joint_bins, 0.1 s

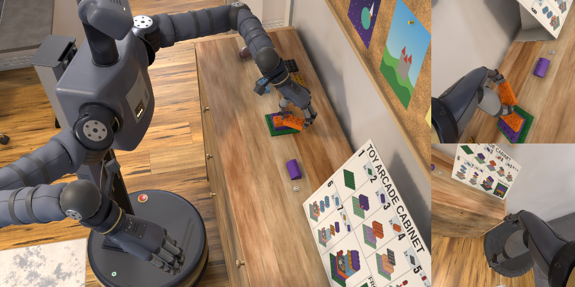R joints 59 119 -33 109 114 -75 2, 337 -510 277, 0 0 -100, 100 0 0, 96, tips 15 -12 123, 21 106 124, 4 106 125, -13 107 122, -28 104 102. L joints 83 38 -76 105 58 -77 53, 581 99 93, 1 -1 -100, -97 24 -1, 58, tips 15 -11 124, 24 -84 125, 6 -84 125, -10 -41 56, -22 -41 51. Torso joints 706. Base. Camera 606 -930 1187, -17 62 -77, 97 22 -4

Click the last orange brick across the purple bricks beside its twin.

127 128 129 127 128 127 128 255 128 128 128 128 128 128 128 128 128 128 128 128 128 128 128 131 133 125 137 126 116 152 116 128 128 128 128 128 128 128 128 128 128 128 128 128 128 128 127 128 128 128
